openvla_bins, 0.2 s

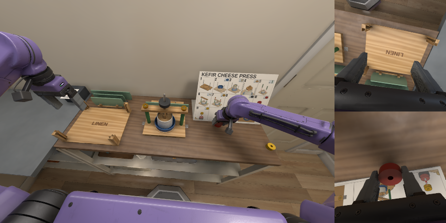R 300 65 650, 2 41 91, -100 -6 5, 47. L -390 -23 448, 0 63 78, -100 -5 4, 94. Base. Camera 605, 0 -63 -78

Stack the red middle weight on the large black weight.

103 108 107 128 128 128 104 128 128 128 128 128 128 254 128 128 128
